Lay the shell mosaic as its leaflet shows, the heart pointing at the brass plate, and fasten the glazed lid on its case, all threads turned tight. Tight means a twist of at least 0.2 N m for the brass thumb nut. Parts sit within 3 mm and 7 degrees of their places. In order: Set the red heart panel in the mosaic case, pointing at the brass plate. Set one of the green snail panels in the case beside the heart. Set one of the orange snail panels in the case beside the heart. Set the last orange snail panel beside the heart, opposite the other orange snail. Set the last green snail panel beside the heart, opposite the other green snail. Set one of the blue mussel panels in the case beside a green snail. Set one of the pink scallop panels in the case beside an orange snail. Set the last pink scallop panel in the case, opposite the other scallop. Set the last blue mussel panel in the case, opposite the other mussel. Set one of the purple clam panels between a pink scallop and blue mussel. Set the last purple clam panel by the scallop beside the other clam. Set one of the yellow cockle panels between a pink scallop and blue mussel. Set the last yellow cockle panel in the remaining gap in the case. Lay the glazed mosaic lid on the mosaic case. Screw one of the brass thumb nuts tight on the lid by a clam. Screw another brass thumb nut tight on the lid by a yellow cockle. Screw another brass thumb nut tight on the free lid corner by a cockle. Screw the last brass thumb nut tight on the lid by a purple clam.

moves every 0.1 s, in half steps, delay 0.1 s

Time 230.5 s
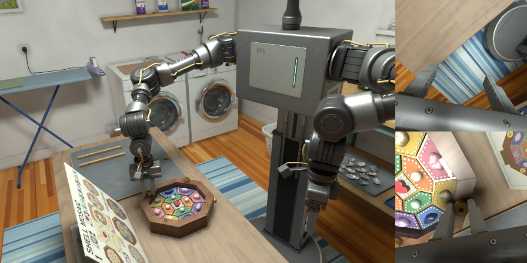C527 R446673468500600500400500494023e446582524 L568638393497600501541500591081e622547373

R501500502500612500500
R501500502500614500500e497488497
R501500502500608500515
R500500500500570500500
R500500500501522502500
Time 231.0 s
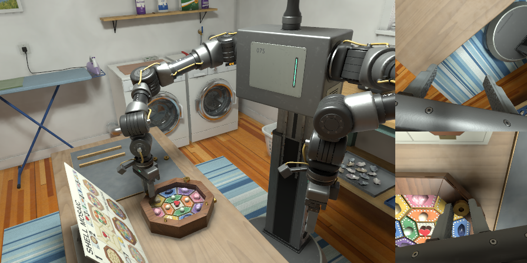C527 R446673468500600500433500574027e446582524 L568638393497600501541500591081e623547373

R500502500501462502500
R500502500500414500500
R500502500500390500500e495468494
R500502500500386500500
R500500500500386500500
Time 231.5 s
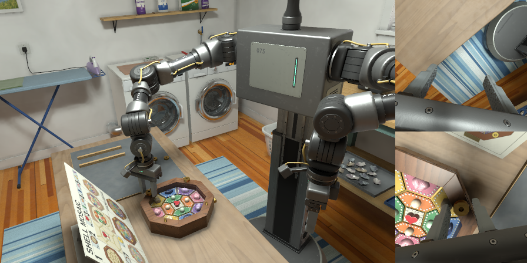C527 R446673468500600500407500536038e446580523 L568638394497600501541500591081e623547373

R500500500502384499500
R500502500502384499500
R500502500500386500500e499470490
R500502500500386500500
R500500500500388500500e502462487
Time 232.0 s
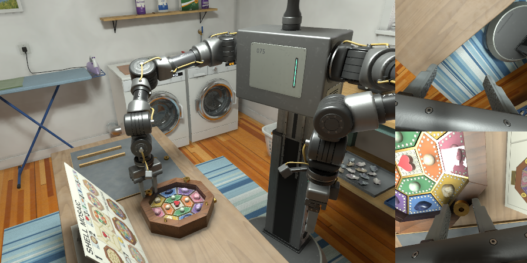C527 R447673468500600500416500446038e446574520 L568638394497600501541500591081e623547373

R500502500500386500500
R500502500500386500500
R498502501500386500500
R500502500500386500500e500482494
R500502500500384500500e498492501
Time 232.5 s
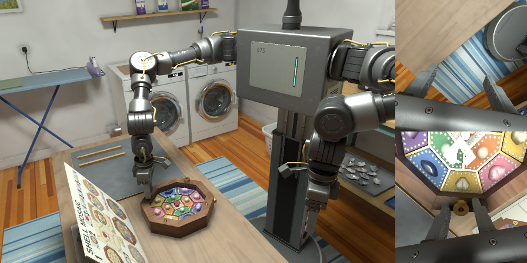C527 R446673468500600500511500401038e447567517 L568638393497600501541500591081e622546373

R501502502500386500500
R500500500500386500500e498492501
R500502500500386500500
R500502500502386499500e500496500
R500502500502386499500e500496503
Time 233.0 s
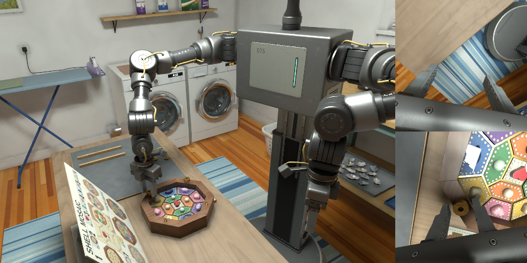C527 R446673468500600500591500458038e447566516 L568638394497600501541500591081e623547373

R500502500500386500500e497500505
R498502501499384498500e497494505
R501502502500386500500e497498503
R500502500500386500500
R500502500500388500500e498496501
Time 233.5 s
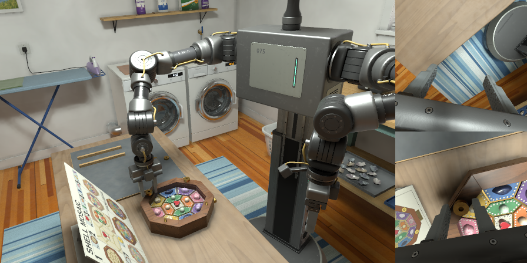C527 R446673468500600500588500547038e447566517 L568638394497600501541500591081e623547373

R500502500500386500462
R500502500500386500500
R500502500502392499500
R498500501500430500500
R500502500
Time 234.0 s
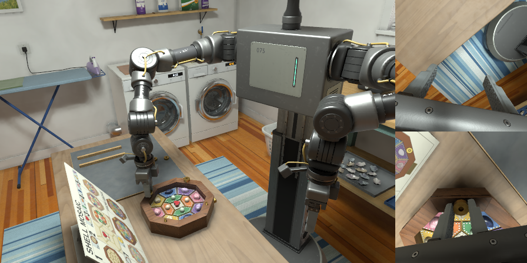C527 R447673468500600500508500600025e448563514 L568638394497600501541500591081e622547373

hold
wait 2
R500502500500500500500
hold
hold
R500502500500546500500
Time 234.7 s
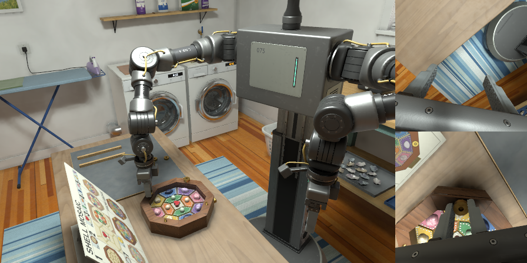C527 R446673468500600500496500600023e448562514 L568638394497600501541500591081e622547373

R500502500500590500500
R500502500500612500500
R500502500500614500500
R500502500500614500500
R500502500500614500500
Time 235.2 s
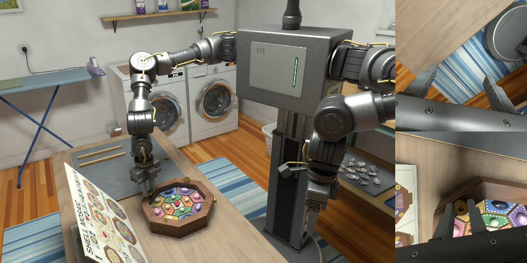C527 R446673468500600500570500571023e446567517 L568638394497600501541500591081e623547373

R500502500500614500500
R500502500500614500500
R500502500500616500500
R500502500500614500500
R500502500498612501500
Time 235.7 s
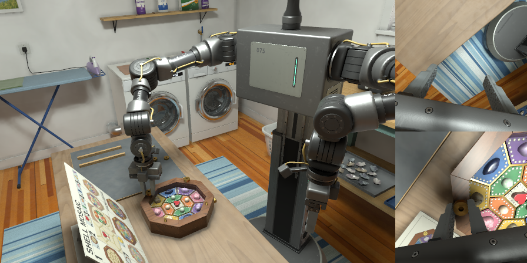C527 R446673468500600500597500478023e446574521 L568638394497600501541500591081e623547373

R500502500498614501500e498514510
R500502500500616500500
R500502500500616500500
R500502500500614500500
R500502500500614500500e500508503
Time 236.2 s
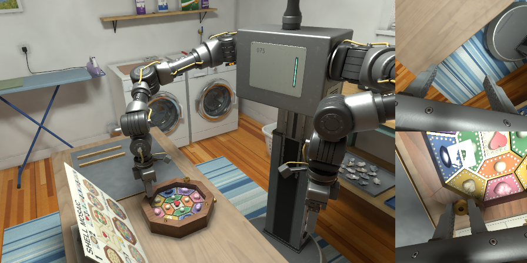C527 R446673468500600500532500405023e446580523 L568638394497600501541500591081e622547373

R500502500500614500500e499498498
R500502500500616500500e499496498
R500502500500616500500e498498501
R500502500500614500500e499494498
R500502500500614500500e499496498
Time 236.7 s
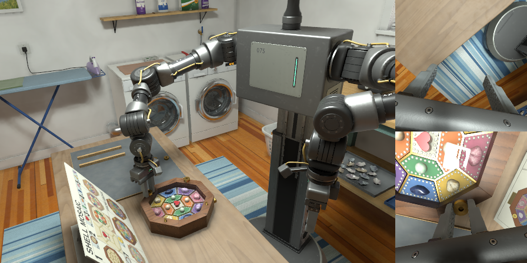C527 R446673468500600500436500423023e446582524 L568638394497600501541500591081e622547373

R500502500500614500500e497490500
R500502500500614500500
R500502500500614500500e499494498
R500502500500616500500
R500502500500612500500e499494496
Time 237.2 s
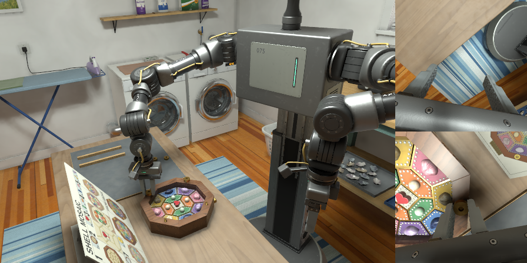C527 R446673468500600500401500514023e446582524 L568638394497600501541500591081e623547373

R500502500500614500500
R500502500500606500515e498500501
R500502500500572500500
R500502500500524500500
R500502500500462500500
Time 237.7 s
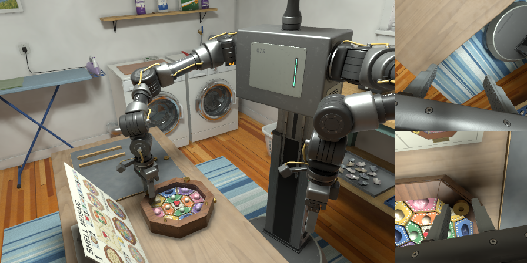C527 R446673468500600500443500582038e446583524 L568638394497600501541500591081e623547373

R500502500500414500500
R500502500500390500500
R500502500500386500500
R500502500500386500500e496466490
R500502500500386500500
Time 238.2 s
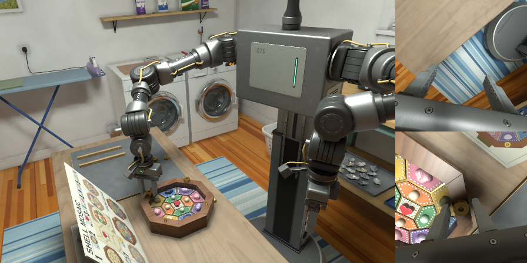C527 R446673468500600500401500516038e446580523 L568638394497600501541500591081e623547373

R500500500500386500500
R502502499500384500500
R500502500500386500500
R500502500500386500500
R500502500500386500500e502466487
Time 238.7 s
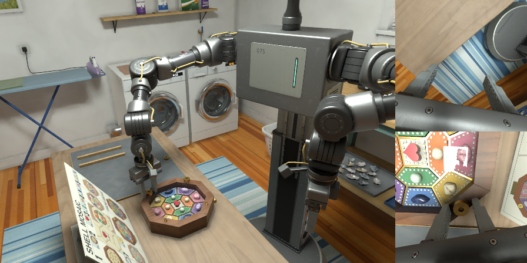C527 R446673468500600500435500424038e446574520 L568638394497600501541500591081e623547373

R500502500500386500500
R500500500500386500500
R500502500500388500500
R500502500500386500500e502480490
R500502500500384500500e500490500
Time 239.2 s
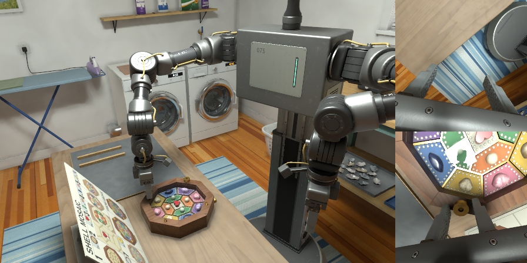C527 R446673468500600500530500405038e447567517 L568638394497600501541500591081e622547373

R500502500500386500500
R498502501500386500500e498494504
R500502500500386500500e498496507
R501502502500386500500e497498505
R500502500500386500500e498494501
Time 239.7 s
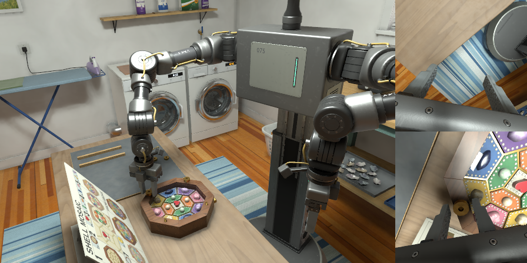C527 R446673468500600500594500466038e447566516 L568638394497600501541500591081e622547373

R500502500500386500500e498494501
R500502500500386500500e498494504
R500502500502386499500e500496503
R500502500502386499500
R500502500500386500462
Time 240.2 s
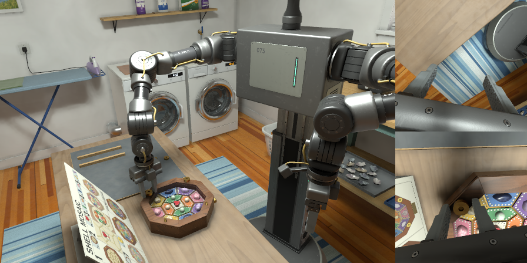C527 R446673468500600500578500563038e447566516 L568638394497600501541500591081e622547373

R500502500500384500500
R500502500500392500500
R500502500500432500500
R500500500500474500500
hold
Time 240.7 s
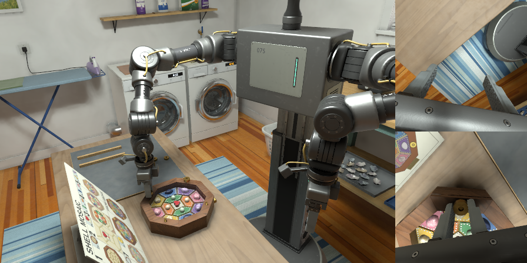C527 R447673468500600500497500600023e448562513 L569638394497600501541500591081e622547373

R499500498500500500500
hold
hold
hold
R500502500500544500500
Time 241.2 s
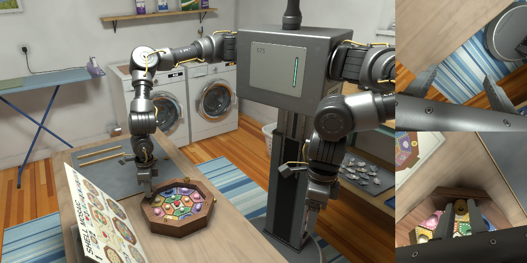C527 R447673468500600500497500600023e448561513 L568638394497600501541500591081e622547373

R500502500500588500500
R500502500500610500500
R500502500500614500500
R500502500500612500500
R500502500500610500500
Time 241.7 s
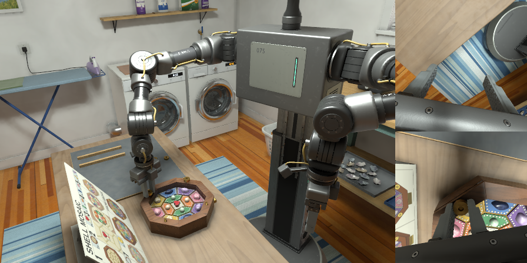C527 R447673468500600500570500572023e447566516 L568638394497600501541500591081e623547373

R500502500500610500500
R500502500498610501500
R500502500498610501500
R500502500498610501500
R500502500500612500500
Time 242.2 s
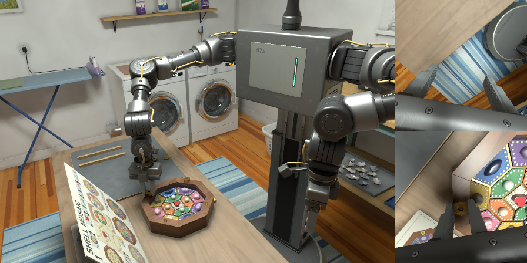C527 R446673468500600500598500482023e446573520 L568638393497600501541500591081e623547373

R501502502500612500500
R501502502500612500500
R501502502500612500500e498510507
R503502500500610500500
R503502500501608502500
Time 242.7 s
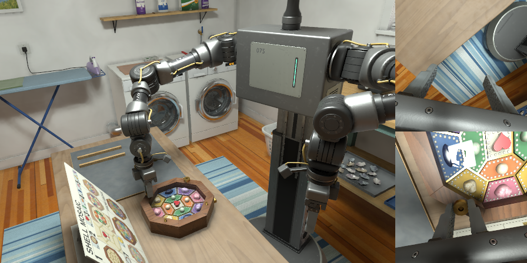C527 R446673468500600500538500407023e446579523 L568638394497600501541500591081e623547373

R502502499500596500500
R502502499500582500500e500498500
R502502499500576500500
R502502499500572500500
R502502499500574500500e499492498
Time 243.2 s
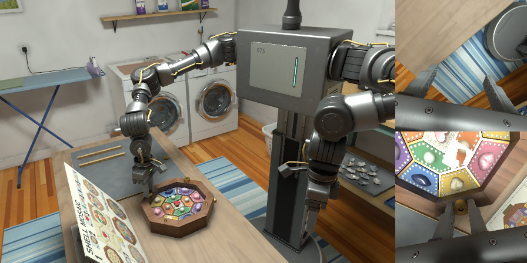C527 R446673468500600500461500408023e446582524 L568638394497600501541500591081e622547373

R502502499500572500500
R500502500500488500500e498498501
hold
hold
hold
